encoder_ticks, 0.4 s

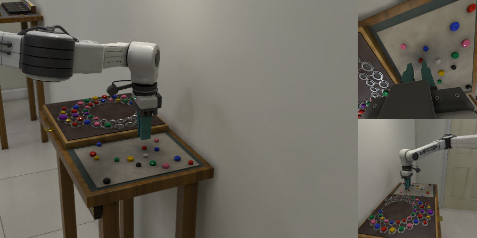R joints 71 92 -103 108 88 -77 58, 801 -231 48, 0 1 -100, -36 -93 0, 21. Torso joints 499. Base. Camera 107 -1163 600, 61 69 -40, 76 -65 4
2859,3093,872,3273,3050,1175,2704,21,499,0,0,2048

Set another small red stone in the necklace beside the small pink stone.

2859,3071,855,3246,3027,1186,2683,21,499,0,0,2048
